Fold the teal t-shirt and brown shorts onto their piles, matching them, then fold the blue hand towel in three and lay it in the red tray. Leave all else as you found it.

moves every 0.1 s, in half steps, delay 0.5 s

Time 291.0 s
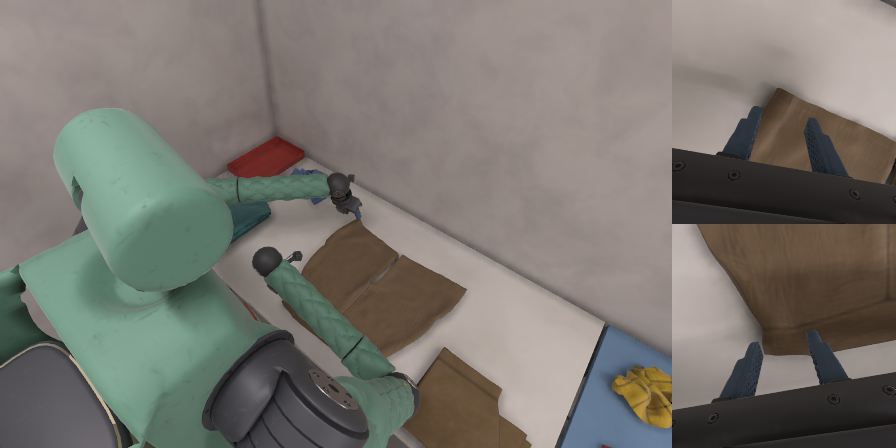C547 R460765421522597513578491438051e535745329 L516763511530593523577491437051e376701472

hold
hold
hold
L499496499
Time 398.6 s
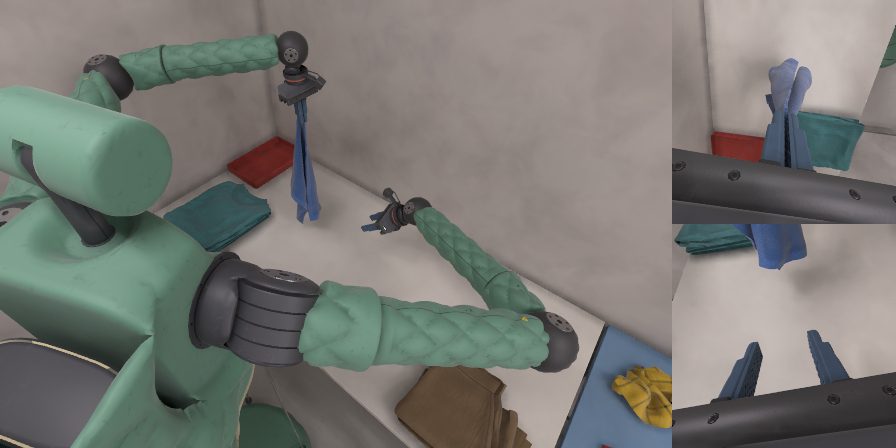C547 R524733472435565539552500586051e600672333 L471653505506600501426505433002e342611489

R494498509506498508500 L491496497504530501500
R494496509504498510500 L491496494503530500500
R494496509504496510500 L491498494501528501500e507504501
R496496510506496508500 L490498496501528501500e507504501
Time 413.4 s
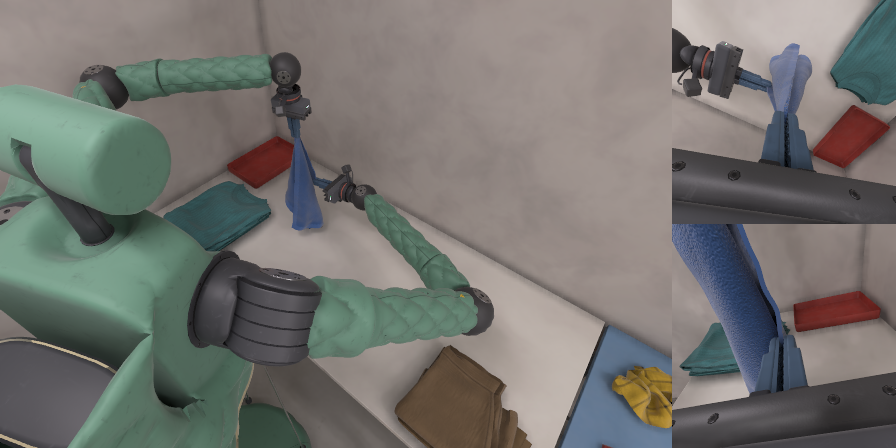C547 R478718511421517559560500580003e578700365 L465665503505600505410502543002e336618489

hold
hold
hold
hold
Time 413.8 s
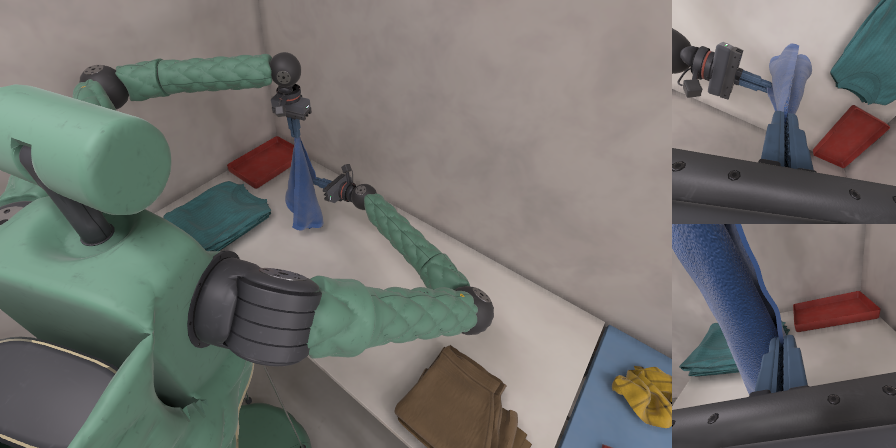C547 R478718511421517559560500580003e578700366 L465665503505600505410502543002e336618489

hold
R501490504500496494500 L493496499501502499500
R506482511501492487500 L489492500501504499500
R509474517500488480500 L484490502503504497500
R512472520498484476500 L482490502504504496500
R513466521498482473500 L480490503504506493500
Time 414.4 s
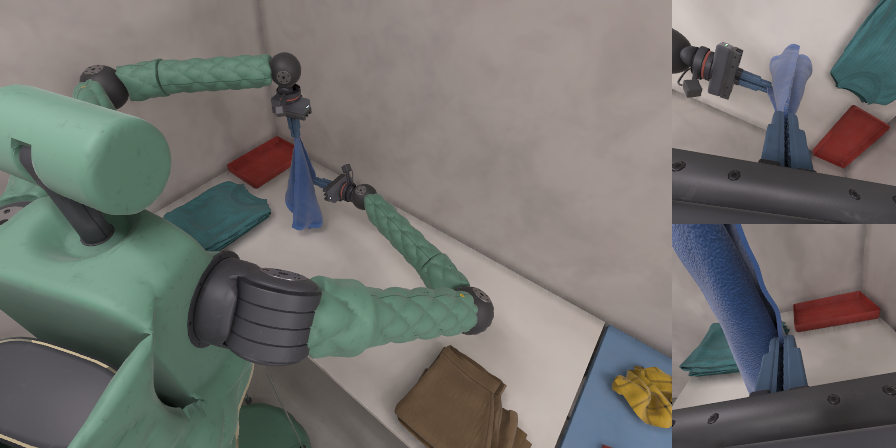C547 R478718511421517559560500580003e578700366 L465665503505600505410502543002e336618489

R512466520498484473500 L480490503504506493500
R512466520498484473500 L480490503503504494500
R512466517497484475500 L482490502504504496500
R510462518498482473500e490448560 L482490502504506496500
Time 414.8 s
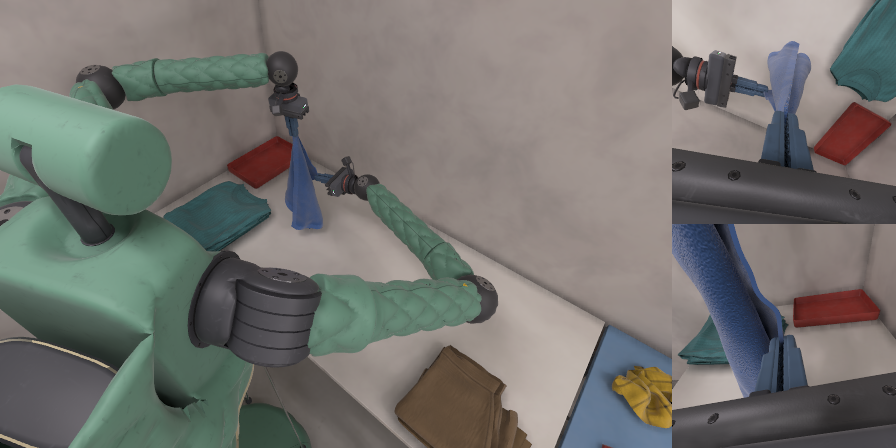C547 R480714514420526553554494584003e580694370 L463664504506600507411503545002e334618489

R509464517498482473500 L482490502503506494500
R507466518498484473500 L480492503504504493500
R506466517498484473500 L479496502504504493500
R505464515500484475500 L480498500503506494500
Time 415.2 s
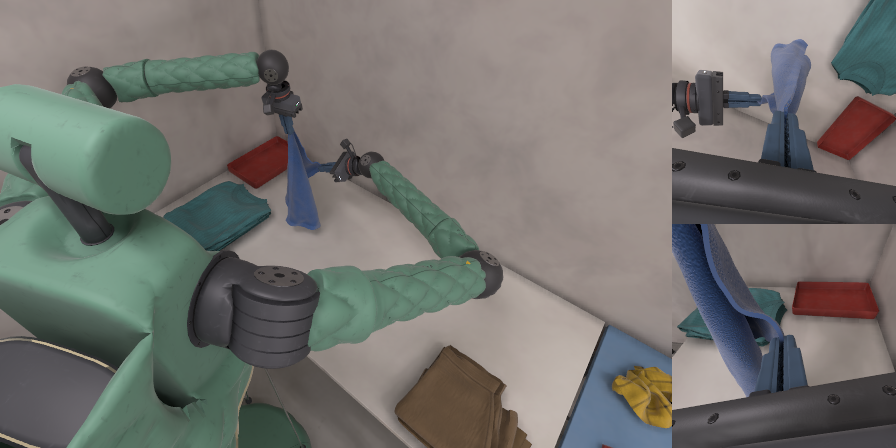C547 R483708519420542543541486590003e582682380 L459663505511599509413505548002e328619488

R505464515500484475500 L482496502504506496500
R503466514498484473500 L482496502504504496500e484508496
R503466514498482473500 L482498502503504494500e480506495
R503468514498482473500 L480498503504506493500e483512495
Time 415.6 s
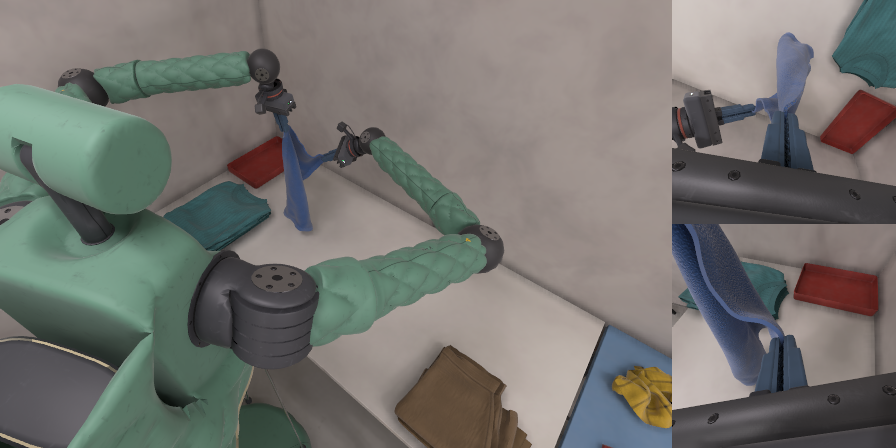C547 R485701523425558532526481595003e582670390 L456662506516598512415507552002e323619486

R500468514497484475500e466454556 L482500502506506494500
R502468513500484475500 L482502502504504496500
R500468514500484475500 L483504503503504494500
R500472511498484473500 L484506502503506494500
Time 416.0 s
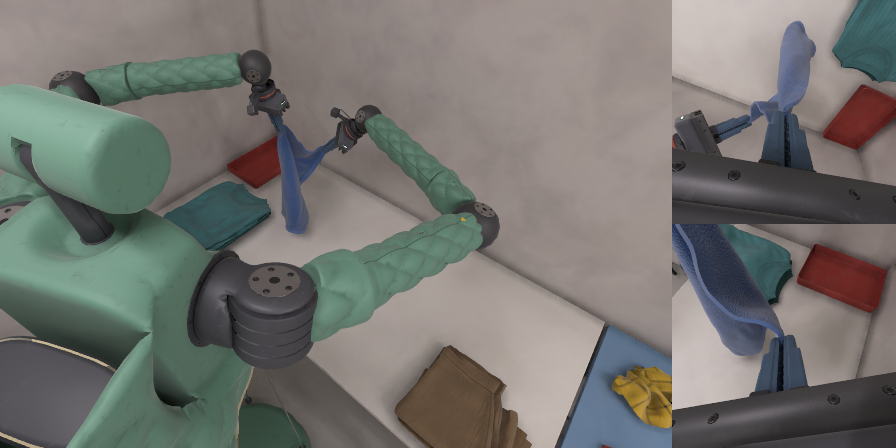C547 R487694527435572523510478597003e579660399 L452662507520597514417509555002e317620485

R499470510498484473500 L483506500506506494500
R499470510498484473500 L482506502506504494500
R497470511498484473500 L482508502503504494500
R496470510500484475500 L483508503503506494500
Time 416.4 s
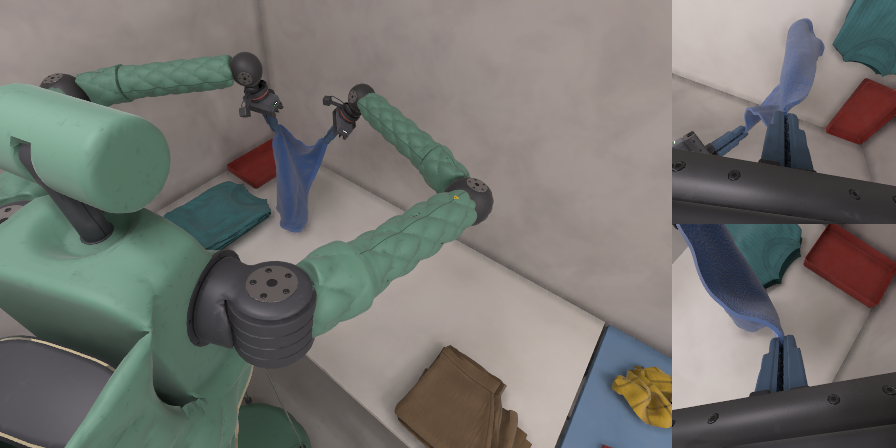C547 R488687531447584514493479598003e575648408 L449663508524596516419510558002e311621483

R496472507500482475500e454460545 L484510502504506496500
R496470507498482473500 L486510500504504496500
R494470506497484475500 L484510502504504493500
R492472506498484476500 L484510502504504493500
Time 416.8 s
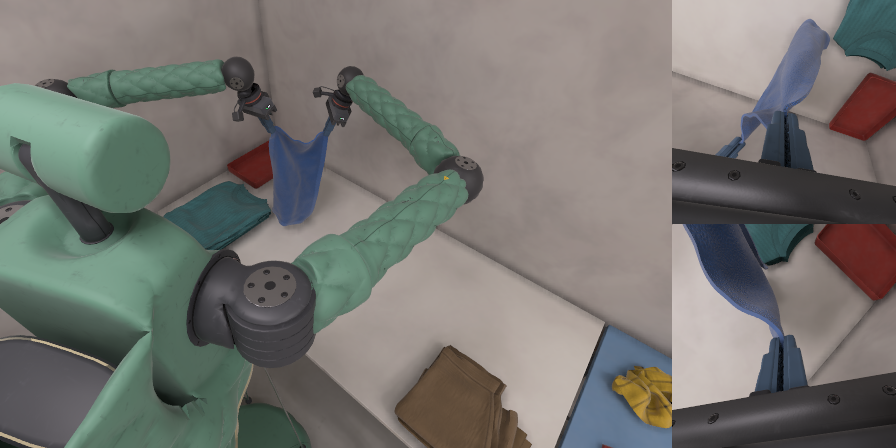C547 R488682534464593507477484596003e568639416 L445665509529594518422512561002e305624481

R493470504500484475500 L486510500504506496500
R494476503500488480500 L490508499503504497500
R499482501500492486500 L494506497503502497500
R501490499 L500502497501502499500
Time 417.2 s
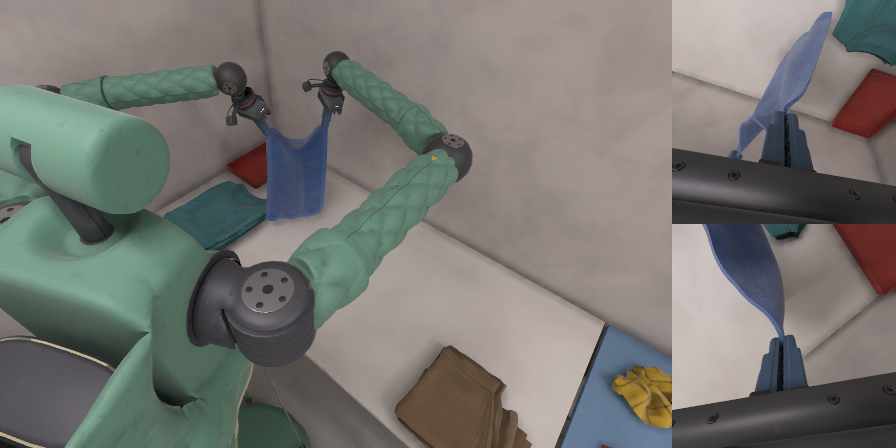C547 R486676536482598502462491592003e561629423 L441668510533593519424513564002e300627478

hold
L503496497
hold
hold
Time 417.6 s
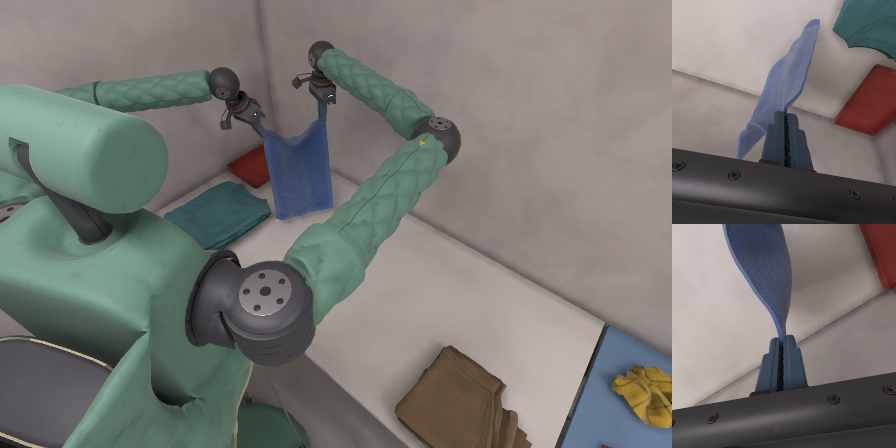C547 R485671538498600500453499588003e555621429 L438670511537591521427514566002e295630476

R500498497500498500500
L503496497
L504496496
R501496496
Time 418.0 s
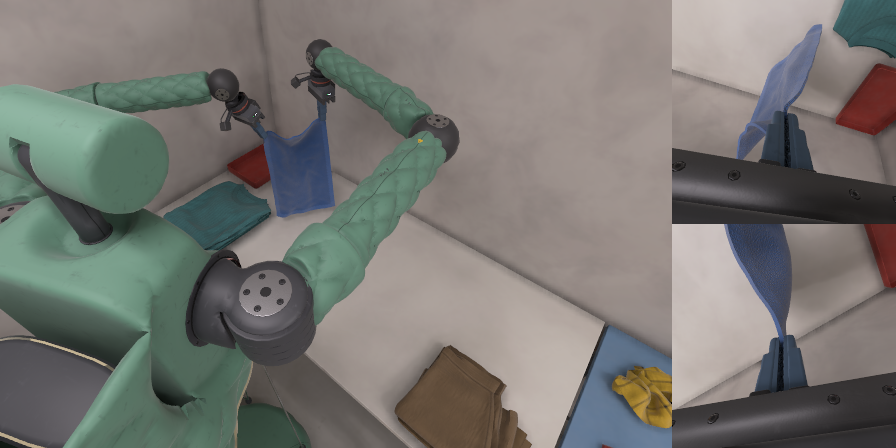C547 R485671538500600500452500588003e553620430 L438671511537591521427514567002e294630476

L504496496
hold
hold
hold
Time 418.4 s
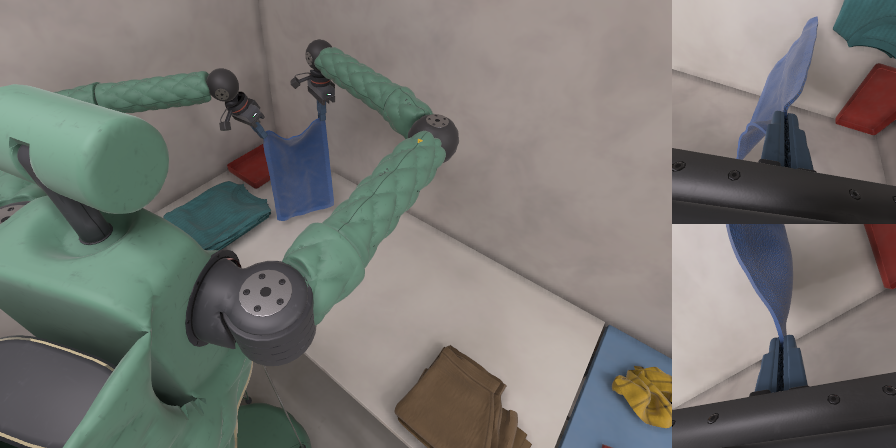C547 R485671538500600500451500587003e553620430 L438671511537591521427515567002e294630476

hold
hold
hold
hold
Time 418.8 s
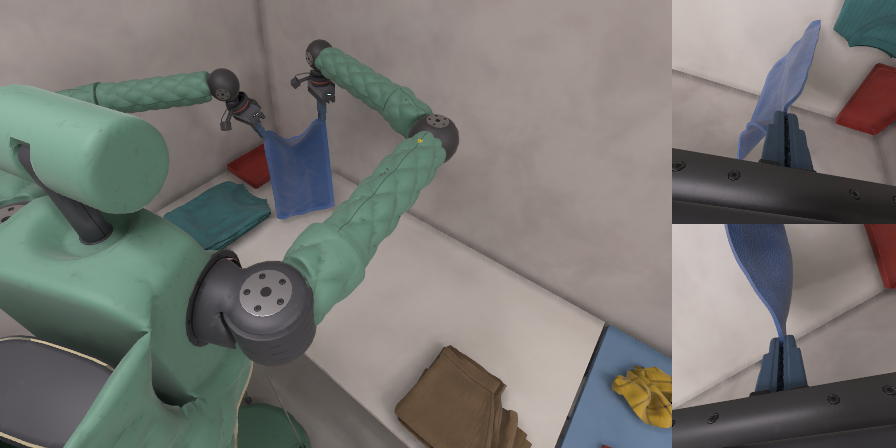C547 R485671538500600500451500587003e553620430 L438671511537591521427514567002e294630476

hold
hold
hold
hold
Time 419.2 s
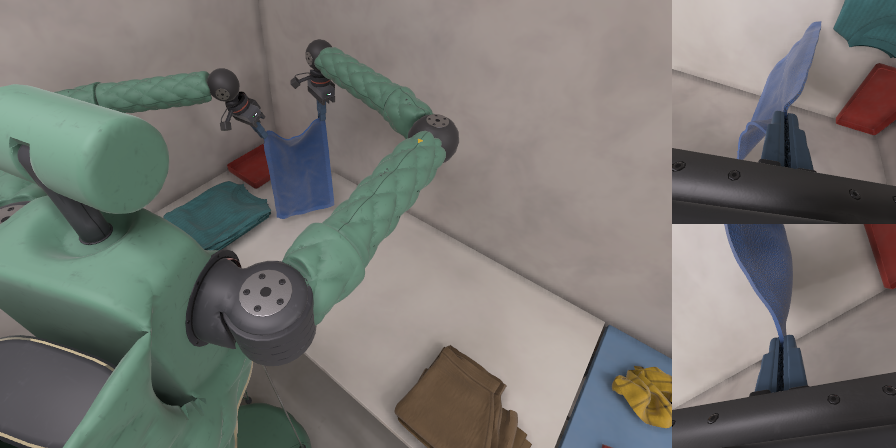C547 R485671538500600500451500587003e553620430 L438671511537591521427515567002e294630476

hold
hold
hold
hold
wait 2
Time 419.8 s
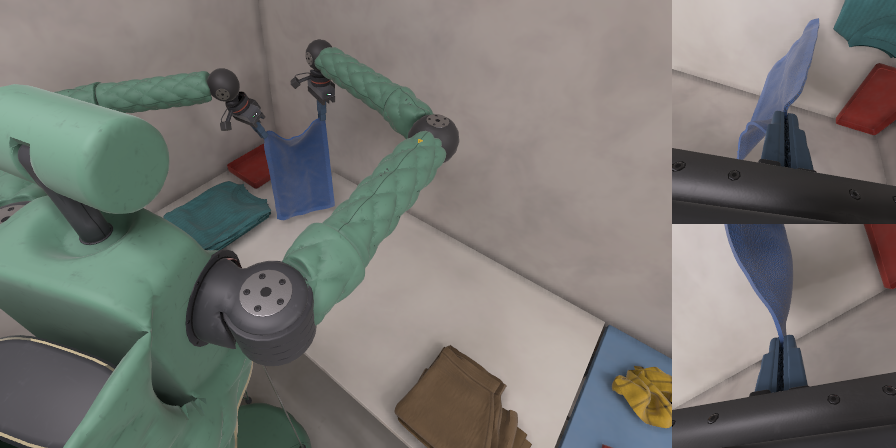C547 R485671538500600500451500587003e553620430 L438671511537591521427515567002e294630476

hold
R508498486501500501500 L507500484501500501500
R518500473504500501500 L514504471504500501500
R528502460506500503500e528510480 L522508457506500503500
R529504453506500503500e532512475 L527510449506502503500
R532508450504500504500e535516470 L529512447506502503500
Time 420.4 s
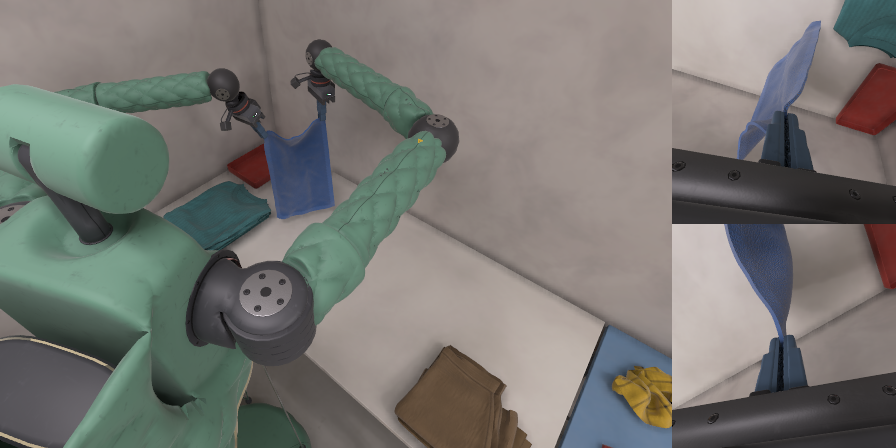C547 R485671538500600500451500587003e553620430 L438671511537591521427515567002e294630476

R529512450504500504500 L526516447504500504500e533508515
R527514451506500503500e536524465 L526520450504500504500e540504516
R526512453506500503500e535528467 L527516451506500503500
R529526450504500504500e533534465 L525526449506500503500
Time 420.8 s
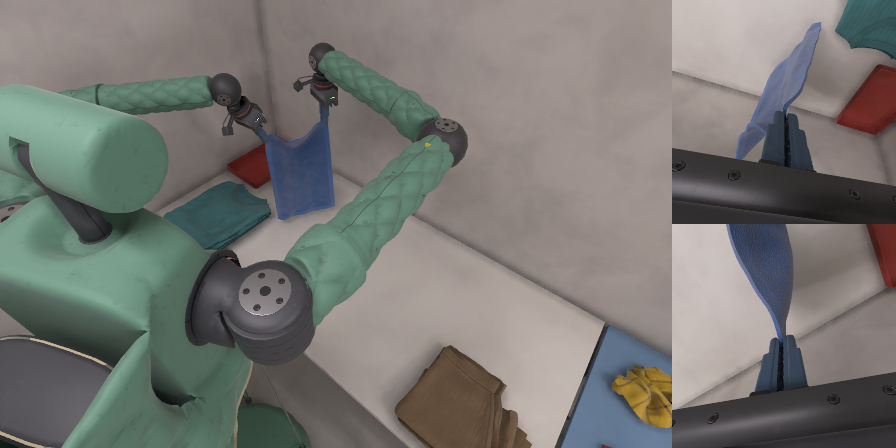C547 R488671533499600503451497587003e559621425 L440672506536590523427512567002e296630477

R526520453504500504500e533520463 L525522451506500503500
R525528454506500503500 L523530453506500506500
R522526457506500503500 L525528457507502504500
R522534457504500504500 L521534459506502503500
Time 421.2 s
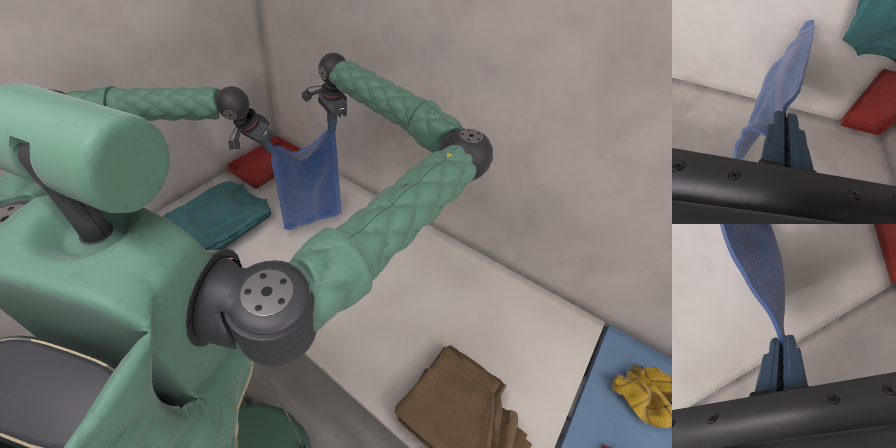C547 R494673523497600507451492587003e570622415 L446676496534590527427508568002e302630479

R519536460506500503500 L519536460506500503500
R519538463506500503500 L518538462506500503500
R518538464506498503500 L518536462506500503500
R518540462506498503500 L518538462506500503500
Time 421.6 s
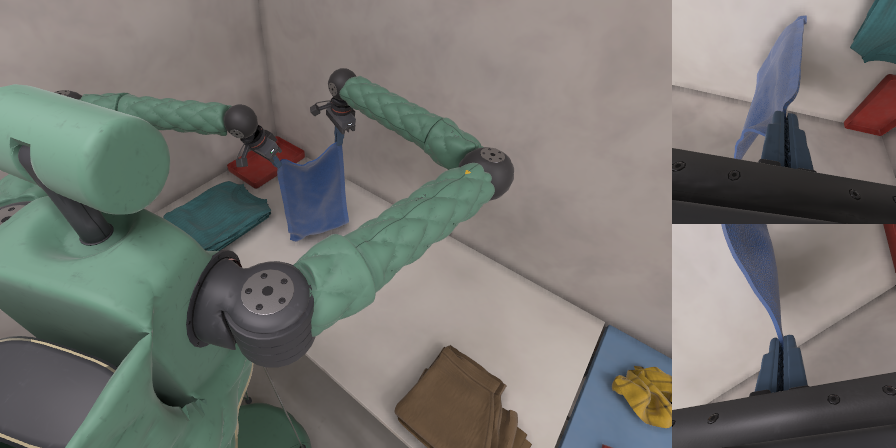C547 R500680513494599511452487587003e579627405 L452682485531590531426503568002e310633482

R516538463504500504500 L519540463507500504500
R518540464504500504500e516522469 L516540466
R518540464506500503500 L515540464504500504500
R514540466506500503500 L514542466504500504500
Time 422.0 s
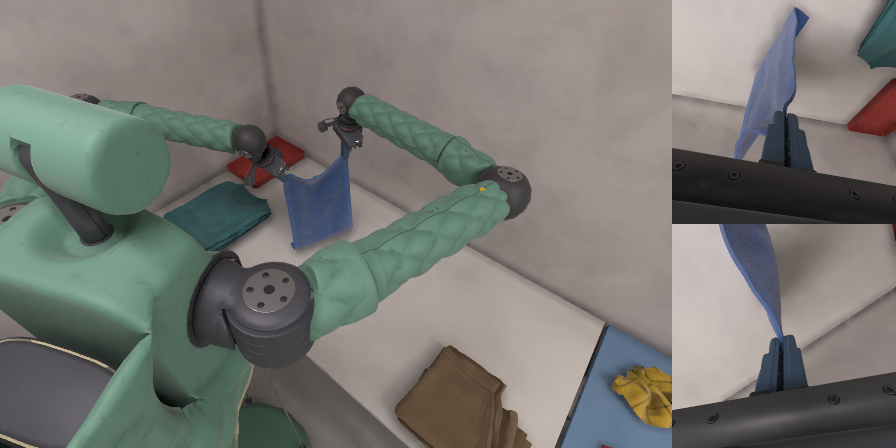C547 R505688505492598515452483586003e586632395 L457690477530589534427498568002e318637485

R514542466504500501500 L516542466506500503500
R515540467504500501500 L515542467506500503500
R515542467506500503500 L514544466506500503500
R515544467506500503500 L515544467
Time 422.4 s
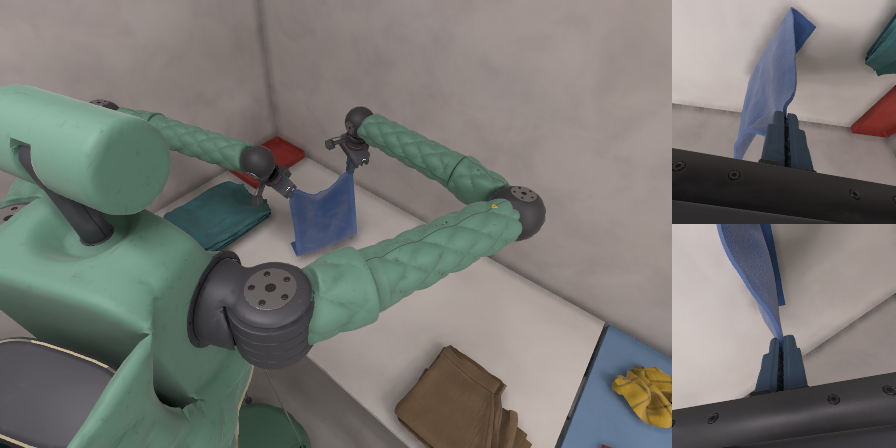C547 R509698497489598519452478585003e592636385 L461700469527588538426494567002e327643487

R514544466503500503500 L515544467504500501500
R515544467503500503500e508516474 L515544467506500503500
R514542469506500503500 L515542467506500503500
R515542467 L514544466
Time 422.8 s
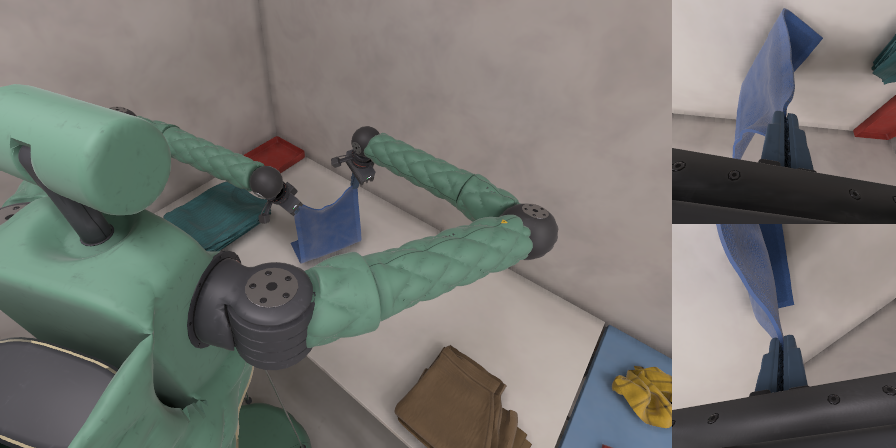C547 R513708489488597522453474584003e596641376 L465710462525588541427489567002e336649488

R516544466 L516544466
R515542467 L515544467
R514540469 L514542469
R509532473 L511532474
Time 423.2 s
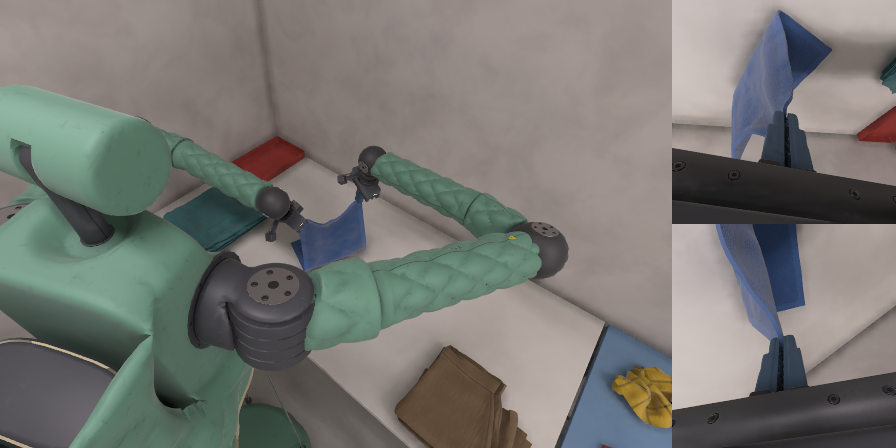C547 R517718483485596525453471583003e599645368 L469720455524586544427486567002e345656487

R508522480 L507522479
R501508490
R497500497 L499500496
L497498500
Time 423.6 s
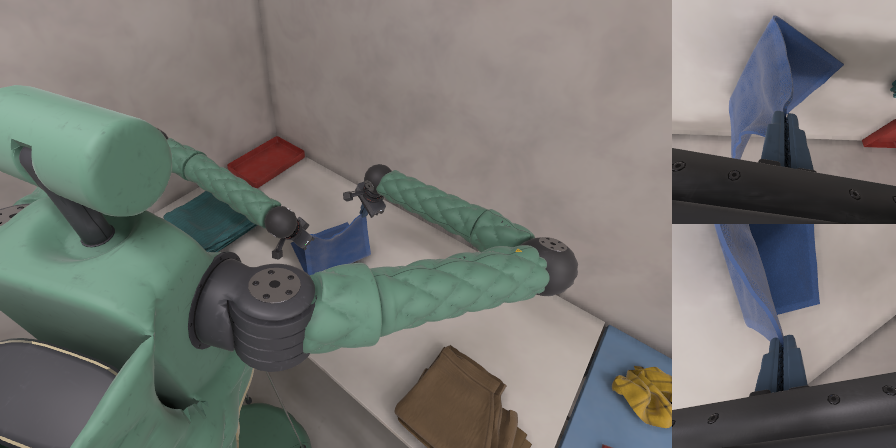C547 R521728476485595527454469583003e601648360 L473730448523586545427485566002e353664486

hold
hold
hold
L497496500
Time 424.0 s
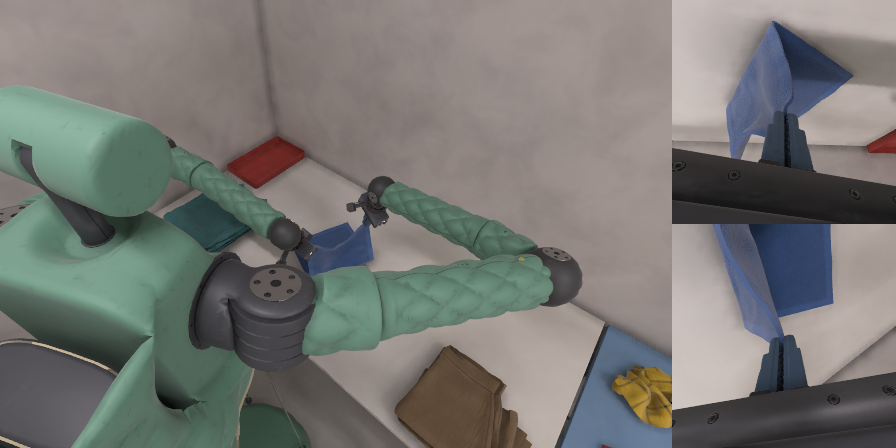C547 R523734472485595527454469583003e602650356 L475736444523586545427485567002e357669485

L496498501
hold
hold
hold
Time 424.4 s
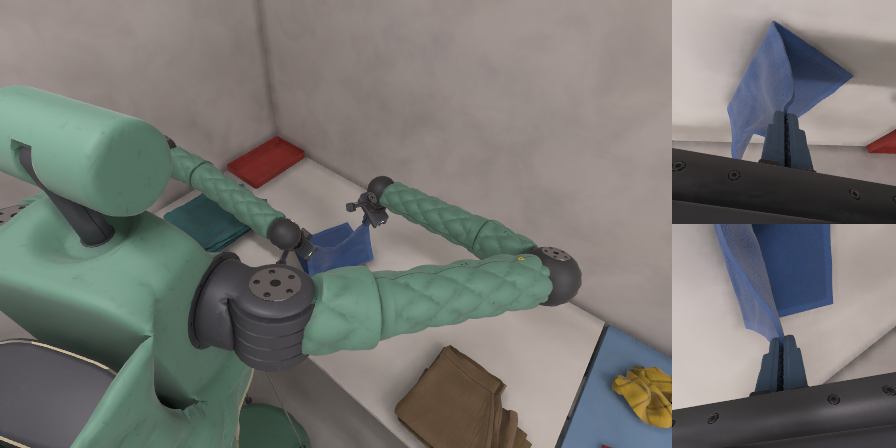C547 R523734472485595527454469583003e602650356 L475736444523586545427485567002e357669484

hold
hold
hold
hold
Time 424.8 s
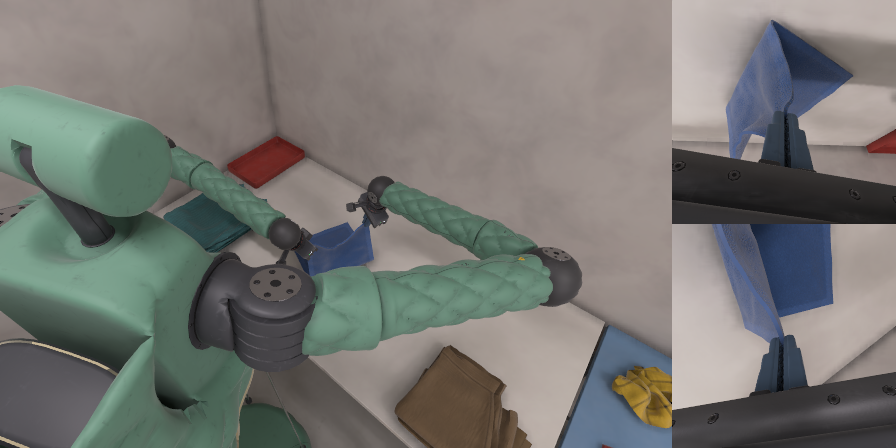C547 R523734472485595527454469583003e602650356 L475736444523586545427485567002e357668485

hold
hold
hold
R504498490499502499500 L501498493499502499500
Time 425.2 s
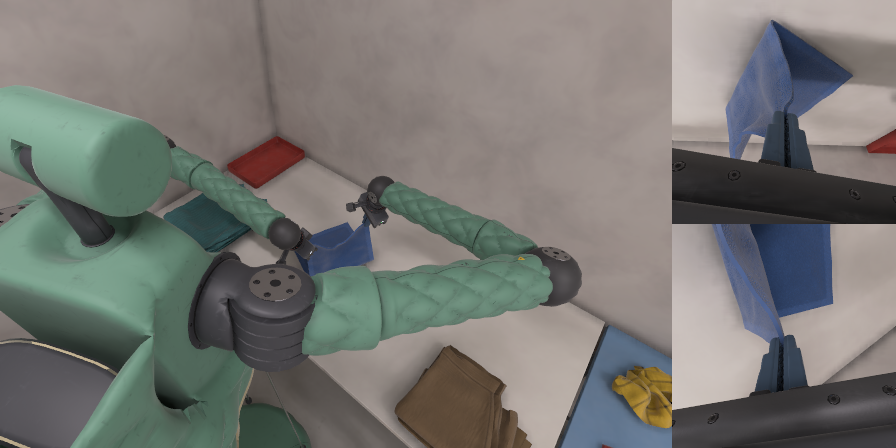C547 R523734472485595527454469583003e602650356 L475736445523586545427485567002e357668485

R511502480496502499500 L505502486496502499500
R516506471494502497500 L511508477494502497500
R521510467493504496500 L515512473493504496500
R522514466491506494500 L515514473493504496500
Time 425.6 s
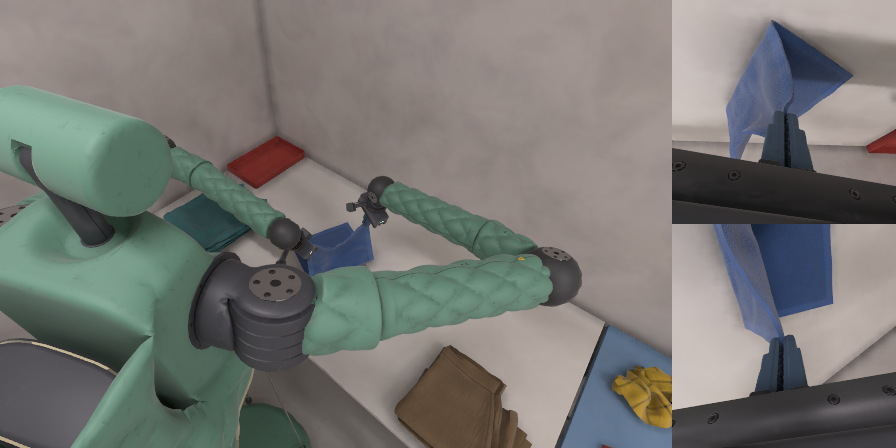C547 R523734472485595527454469583003e602650356 L475736444523586545427485567002e357668485

R521518467491504494500 L515516473491504494500
R521520467489504495500e499498504 L515520470489502492500
R521522467486502492500 L516524469486502492500
R518524470483502492500 L516526469483502492500
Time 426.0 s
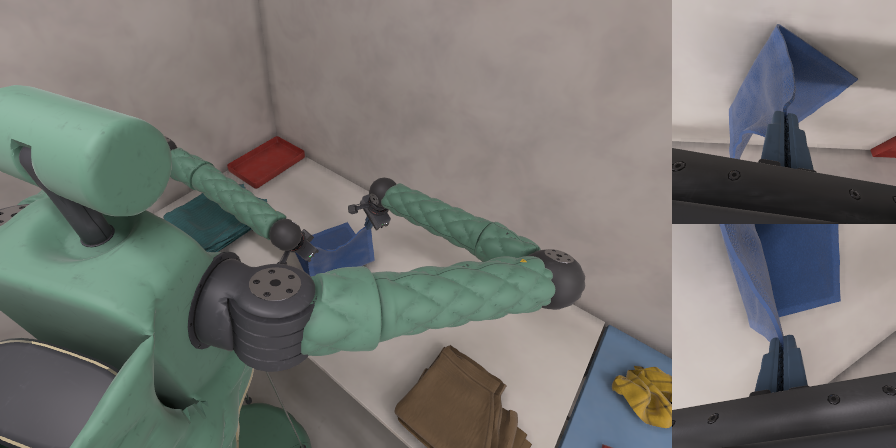C547 R526735468486596525454472584003e602649354 L477737442525587542427488568002e358670484

R516526471480500489500 L515526470480502489500
R511524483479500488500 L510524481479500488500
R503520494477500489500 L503520491479500488500
R494516506477500489500 L496518504476500488500
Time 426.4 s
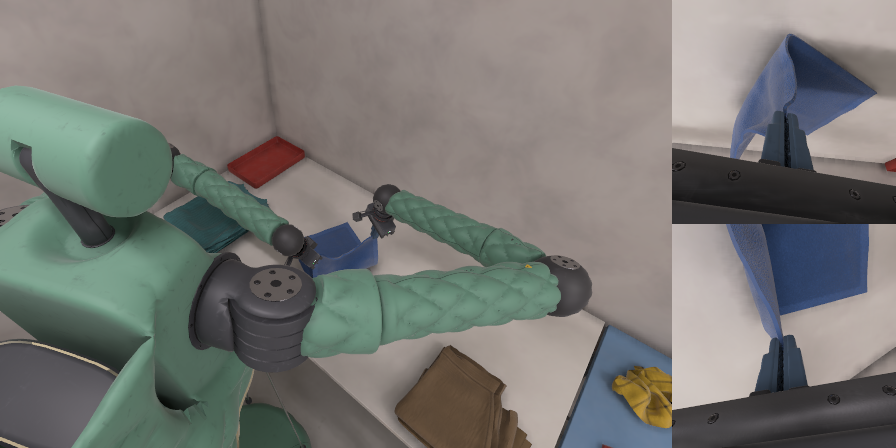C547 R531739461491598518456480588003e603649351 L481741436529589536428496570002e359675482

R489512517477500486500 L490514513476500488500
R486512523477500486500 L486512520477500486500
R485514524477500489500 L486510523477500486500
R485514524477500489500 L486514523477502489500
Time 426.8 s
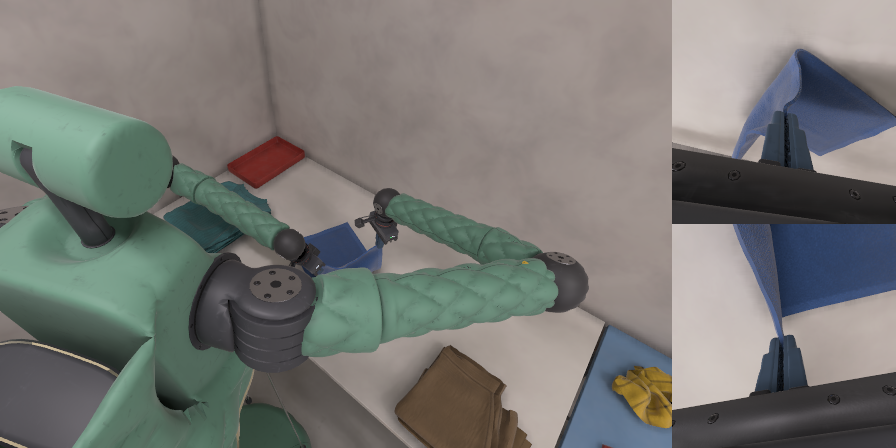C547 R535745456498600504456495590003e602649354 L484747431536591523429511570002e356682479

R488516524479500488500 L488516521477502489500
R488518524479500488500 L486518520479500488500
R486520523480500489500 L486520520480500489500
R485520521481500490500 L485520521481500490500
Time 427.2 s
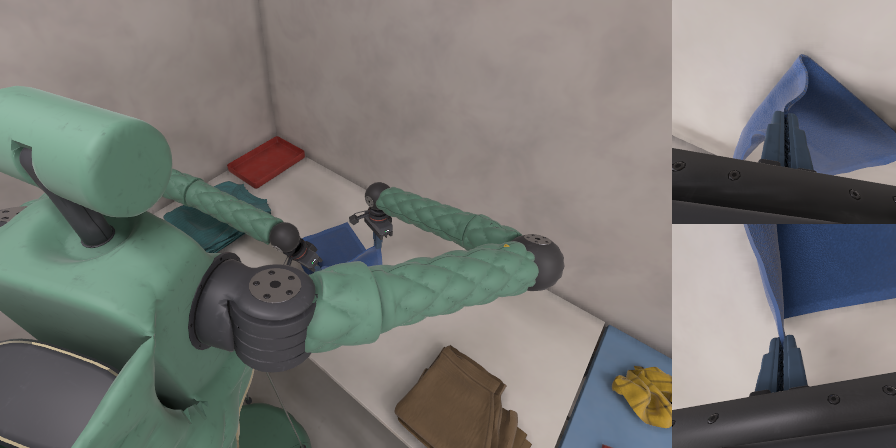C547 R534749459507599487456515589003e597652368 L483751433544590507431529566002e344685477

R485522521480500489500e448518574 L486520520480500489500
R485524521480500489500 L486522520480500489500
R486524520480500489500 L488524519479500490500
R489524517481500490500 L490524516480500489500
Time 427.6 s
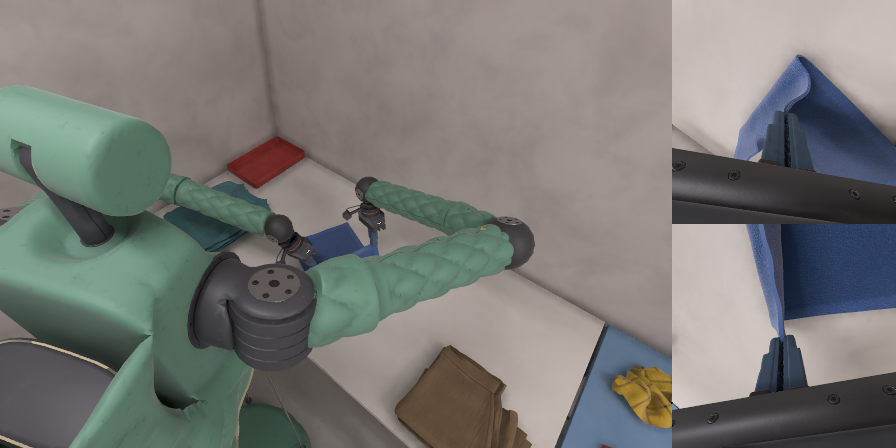C547 R531754465515594470458533585003e590655384 L481755438551585491434545560002e333686475

R489526517481500490500 L490524516483500489500
R489530517483498492500 L489526514483500492500
R489528514486498492500 L490524513483500492500
R493520510489500492500 L493518507486498492500
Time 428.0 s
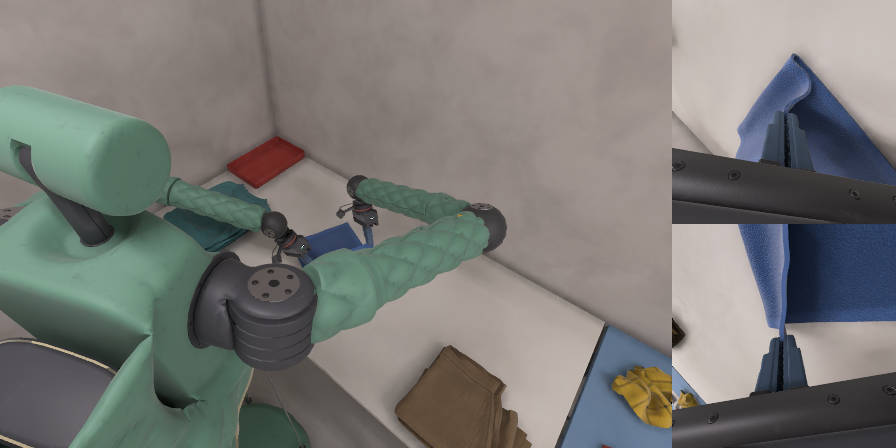C547 R528759470521587456461549578003e580658398 L478761444557579479438558553002e326686474

R494512506491500494500 L494514503491498494500
R496506501 L496506501497500497500
R500500497499500499500 L499500499
hold
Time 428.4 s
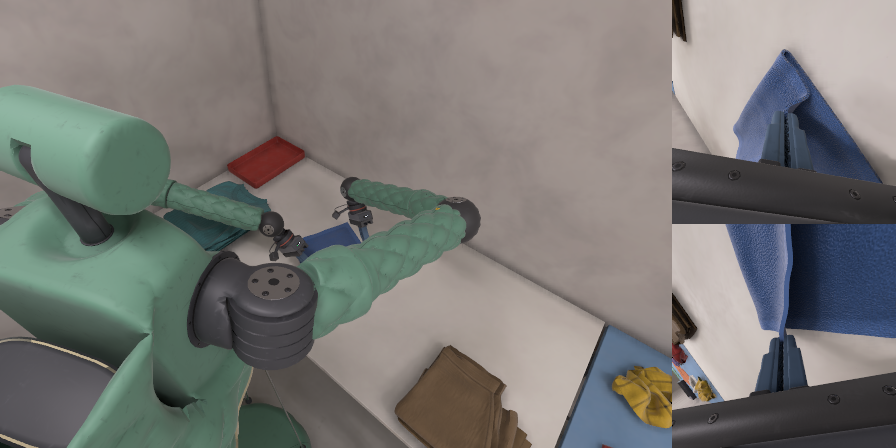C547 R526766474527578444465562570003e570664408 L476767448562571468443569543002e322688472

hold
R499498499
hold
R499498499
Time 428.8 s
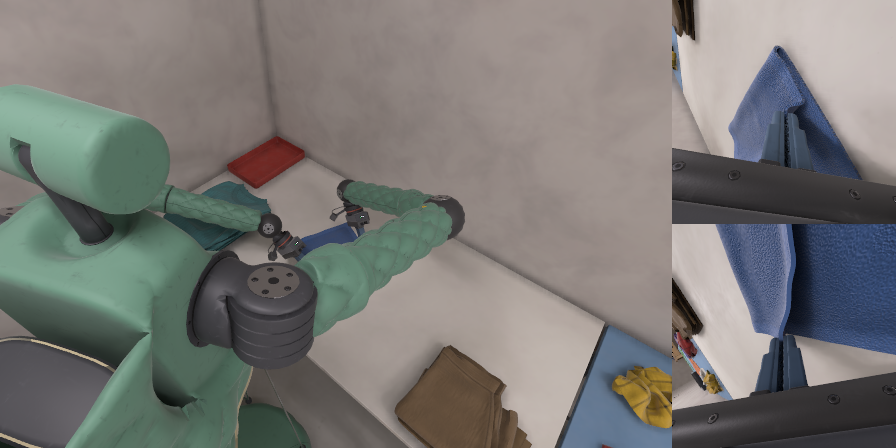C547 R525770476530574439467568566003e564667413 L475770449565566464445575538002e320692469

hold
R500498497
hold
hold
hold
